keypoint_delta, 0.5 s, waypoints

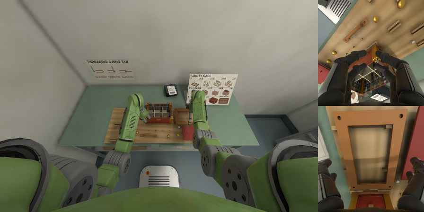R 268 815 458, 0 100 0, 0 0 -100, 126, tips 19 -93 134, 18 93 134, -18 93 134, -18 -93 134. L -109 719 368, 8 99 8, -73 0 68, 19, tips 18 17 146, 18 -18 147, -18 -18 147, -18 17 146. Base. Head 0 56. Camera 880, 0 83 56, 100 0 0

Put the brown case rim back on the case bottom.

R500500500t500499499i500499500m500500499r500501500 L442526468471502464482502531t500499500i500501499m500500500r500500500 B500500500 E501500
